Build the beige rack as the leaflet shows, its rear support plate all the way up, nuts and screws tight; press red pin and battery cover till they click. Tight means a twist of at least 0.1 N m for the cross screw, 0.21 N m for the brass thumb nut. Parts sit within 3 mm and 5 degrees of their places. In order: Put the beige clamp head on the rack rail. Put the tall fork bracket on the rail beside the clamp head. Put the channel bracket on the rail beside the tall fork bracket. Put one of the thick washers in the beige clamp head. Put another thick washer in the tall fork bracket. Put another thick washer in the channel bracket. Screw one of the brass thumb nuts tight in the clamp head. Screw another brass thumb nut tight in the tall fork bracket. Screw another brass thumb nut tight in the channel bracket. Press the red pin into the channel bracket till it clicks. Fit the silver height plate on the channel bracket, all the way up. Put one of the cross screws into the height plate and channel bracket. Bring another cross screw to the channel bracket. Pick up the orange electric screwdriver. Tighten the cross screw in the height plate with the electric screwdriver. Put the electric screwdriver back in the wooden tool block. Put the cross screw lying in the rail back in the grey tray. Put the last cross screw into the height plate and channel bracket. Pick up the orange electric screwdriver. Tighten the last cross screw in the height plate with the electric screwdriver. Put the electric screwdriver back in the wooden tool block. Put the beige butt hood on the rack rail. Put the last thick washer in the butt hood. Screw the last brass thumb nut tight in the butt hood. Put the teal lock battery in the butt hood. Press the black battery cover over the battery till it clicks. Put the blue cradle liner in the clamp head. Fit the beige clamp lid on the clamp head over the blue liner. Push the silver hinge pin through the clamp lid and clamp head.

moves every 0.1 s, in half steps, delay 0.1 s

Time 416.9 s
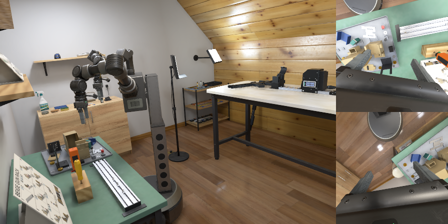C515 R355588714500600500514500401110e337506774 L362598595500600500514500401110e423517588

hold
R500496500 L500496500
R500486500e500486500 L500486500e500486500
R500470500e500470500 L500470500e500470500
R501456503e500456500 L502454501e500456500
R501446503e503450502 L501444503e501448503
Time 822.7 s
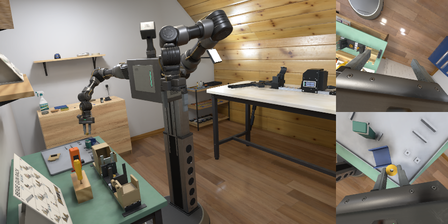C515 R328648678497597475400499509027e351542739 L503564490500600500567500426110e557483518

R551468397501486498500
R553480394500486500500
R554488395500486500500
R554490395500484500500
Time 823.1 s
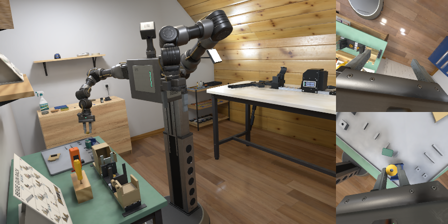C515 R337641658500597475400500500027e343542728 L503564489500600500567500426110e557483518

R554490395501484498500
R555490393499486497500e460506385
R554490392498486499500e466504383
R554490392500486500500e470504379
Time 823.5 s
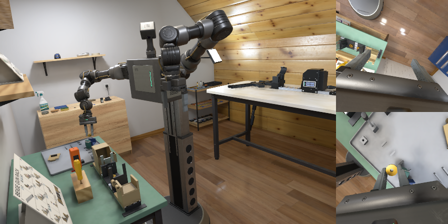C515 R347639638503597475400500490027e335544709 L503564489500600500567500426110e557483518

R554488392500484500500e479502373
R555488393500484500500e486500372
R554494395498486499500e497502374
R554500395498486499500
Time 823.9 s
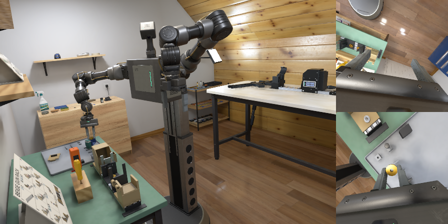C515 R358637617505597476402500480027e330544685 L503564489500600500567500426110e557483518

R553506394497486501500
R553512397499486502500
R550528406500486500500
R544540417500488500500
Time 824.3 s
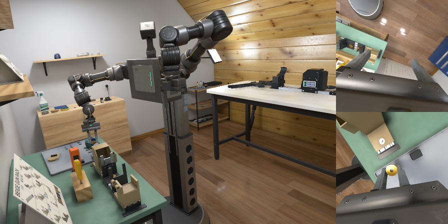C515 R368639597507597476404500471027e332547661 L503564489500600500567500426110e557483518

R534542436498490499500
R525532452497494501500
R513516475
hold
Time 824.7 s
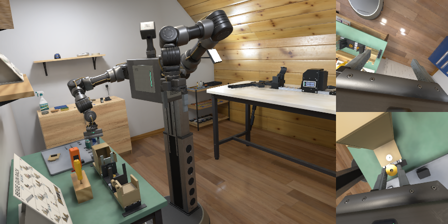C515 R375646584509597476406500465027e338553647 L503564489500600500567500426110e557483518

hold
hold
hold
R506516494
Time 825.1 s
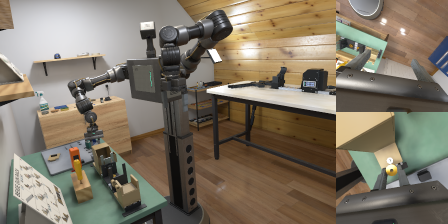C515 R376646582509597476406500465027e338554645 L503564489500600500567500426110e557483518

R510532487
R515546483
R513546482
R512538488
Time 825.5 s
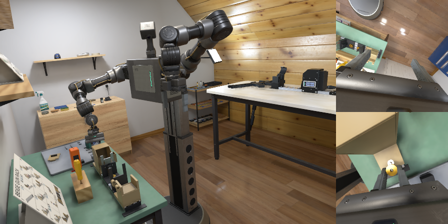C515 R377652580509597476407500465027e340557643 L503564489500600500567500426110e557483518

R506528494
R503520499
R500518500500502500500
R499512502500516500500e504508498
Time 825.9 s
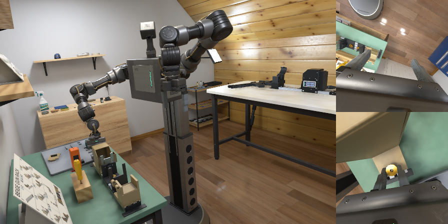C515 R379658579509597476406500465027e342562641 L503564489500600500567500426110e557483518

R499506502500532500500e504508498
R499506502500542500500
R499506502500542500500
R499498502500528500500
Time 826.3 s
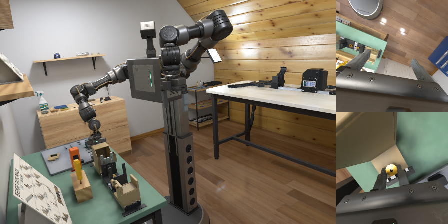C515 R379658578505597474402500481027e343563641 L503564489500600500567500426110e557483518

R499492502
hold
R499490502500502500500
hold
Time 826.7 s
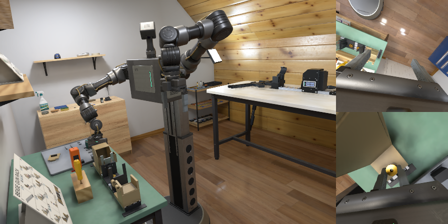C515 R379658578502597474400500492027e343564641 L503564489500600500567500426110e557483518

hold
R500496500500500500510
R500500500500498500508
R500504500500488500500
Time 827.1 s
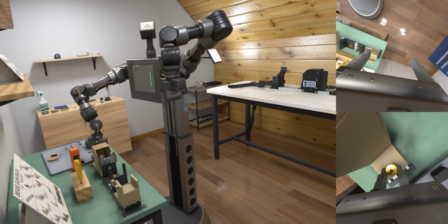C515 R379658578502597474400500493033e343564641 L503564489500600500567500426110e557483518

R502508497500478500500
R507508488500478500500
R514506485500484500500
R509502508500490500500
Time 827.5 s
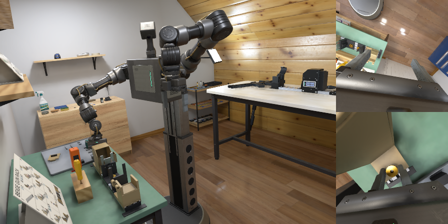C515 R379659578504597474402500483035e344564640 L503564489500600500567500426110e557483518

R496500533
R485500536
R479500515
R486500480
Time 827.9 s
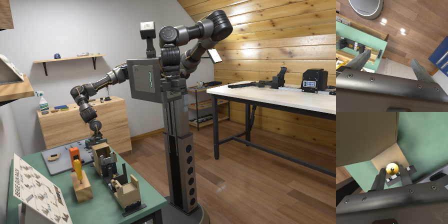C515 R380660580505597474402499478036e342564643 L503564489500600500567500426110e557483518

R500500458
R517500461
R519500484
R514500520
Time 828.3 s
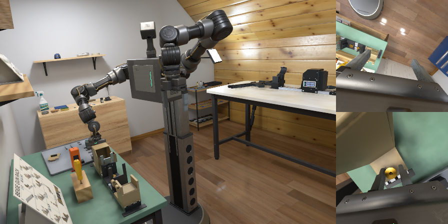C515 R379660576506597475402500478035e344564639 L503564490500600500567500426110e557483518

R498498546
R482498541
R479500515501500498500
R487500478
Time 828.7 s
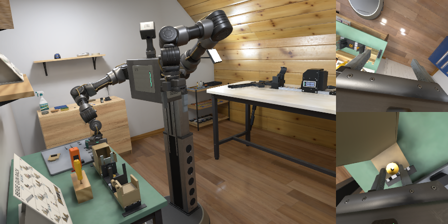C515 R379660581505597474402500478035e342564643 L502564489500600500567500426110e557483518

R504500455
R517500461
R520500486
R512500523e496496507
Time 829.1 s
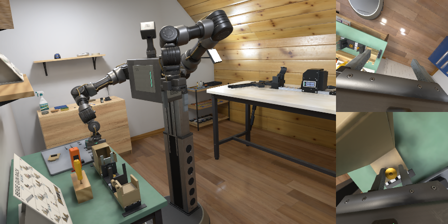C515 R379660576506597475402500478035e344564639 L503564489500600500567500426110e557483518

R496498545
R483498539
R480498514
R487498478
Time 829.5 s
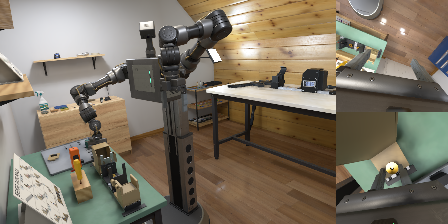C515 R379660581506597475402500478035e342564642 L502564489500600500567500426110e557483518

R501500456
R517500461
R519500484
R514502523
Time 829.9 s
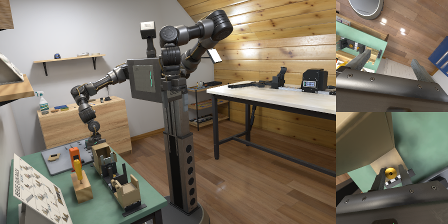C515 R379659576506597475402500478035e344564639 L503564489500600500567500426110e557483518

R498500546
R482500541
R479500515
R487500478
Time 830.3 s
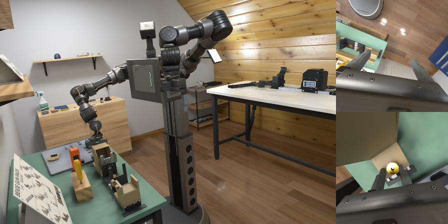C515 R379660581506597475402500478035e342564643 L502564489500600500567500426110e557483518

R504500455
R515500460
R521500485
R513500522
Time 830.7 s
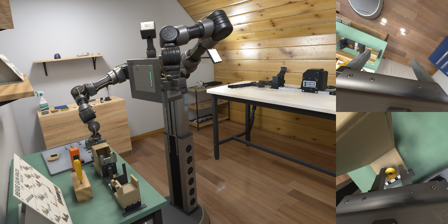C515 R379660576506597475402500478035e344564639 L503564489500600500567500426110e557483518

R498498546
R484498542
R479500515
R486500477
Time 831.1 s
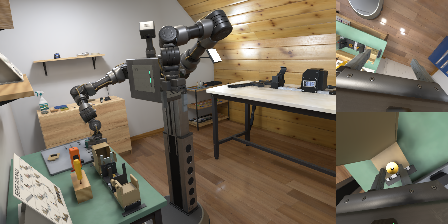C515 R379660581506597475402500478035e342564643 L503564489500600500567500426110e557483518

R502500454
R515500460
R521500485
R512500523
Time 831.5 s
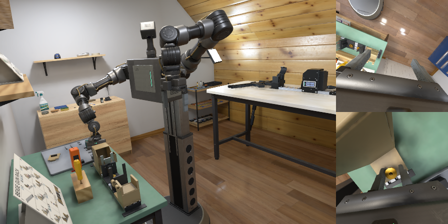C515 R379660576506597475402500478035e344564639 L503564489500600500567500426110e557483518

R498498546
R484500542
R478500513
R487500476
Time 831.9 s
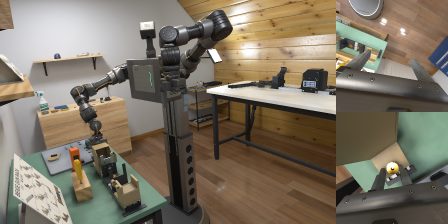C515 R379660581506597475402500478035e342564643 L503564489500600500567500426110e557483518

R502500454
R515498460
R520498486
R512500523e495498509
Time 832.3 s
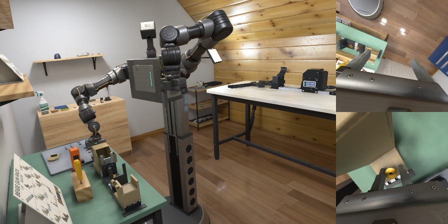C515 R379660576506597475402500478035e344564639 L503564489500600500567500426110e557483518

R498500546e483492527
R485500540e483494532
R478500513e490494517
R487500478e505498489
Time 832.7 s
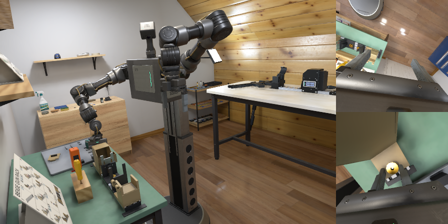C515 R379660581506597475402500478035e342564642 L503564489500600500567500426110e557483518

R501500456
R504500458
hold
hold
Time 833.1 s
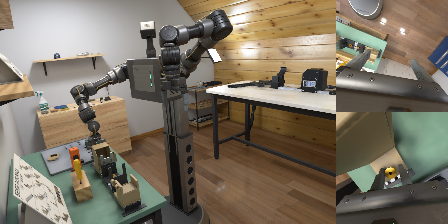C515 R379660576506597475402500478036e344564639 L503564489500600500567500426110e557483518

hold
R496498500
R502498501
R512500503
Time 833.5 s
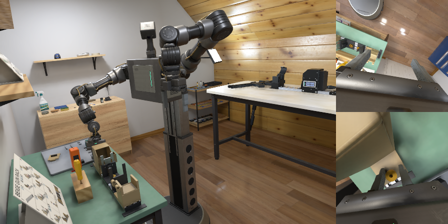C515 R379660575506597475402501478036e344564638 L503564490500600500567500426110e557483518

R516500517
R508500537
R490500543
R480500530
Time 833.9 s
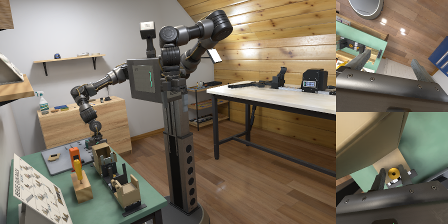C515 R380660577505597475402500479036e344564640 L503564489500600500567500426110e557483518

R482500496
R492498463
R511500455
R519500469
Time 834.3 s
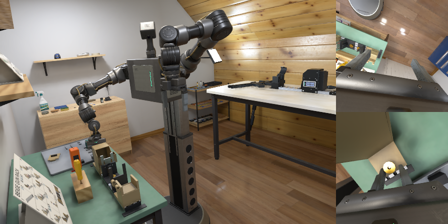C515 R378660579506597475402501478037e343564641 L503563490500600500567500426110e557483518

R518500504
R505500538
R489498545
R480500530
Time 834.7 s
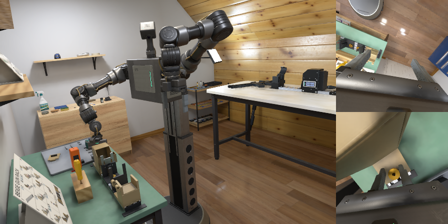C515 R380660577505597475402500479036e344564640 L503564489500600500567500426110e557483518

R480500495
R493500461
R511500455
R519500469
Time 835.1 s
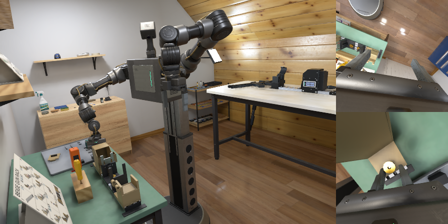C515 R378660579507597475402501478037e343564642 L503563490500600500567500426110e557483518

R517500506
R505500538
R489498545
R481500528
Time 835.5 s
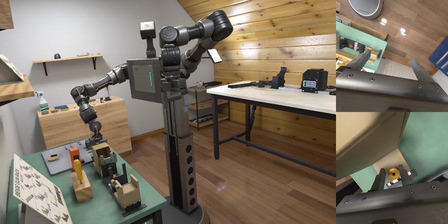C515 R380660577506597475402500479036e344564640 L503564489500600500567500426110e557483518

R481500493
R493500461
R511500455
R518498471
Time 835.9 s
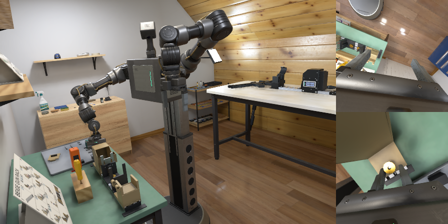C515 R378660579506597475402501478037e343564642 L503564490500600500567500426110e557483518

R517498506
R505500538
R489500545
R481500528
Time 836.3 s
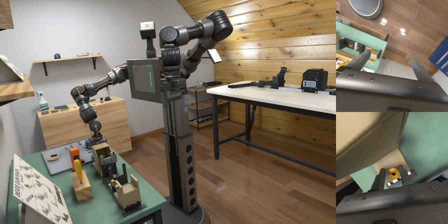C515 R380660577505597475402500478036e344565640 L503564489500600500567500426110e557483518

R481500493e498490496
R493500461
R511500455
R518500471
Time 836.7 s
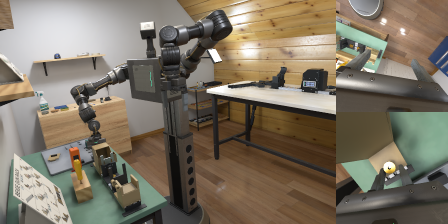C515 R378660579506597475402501478037e343564641 L503564490500600500567500426110e557483518

R517500506
R505500538
R489498545
R480500530
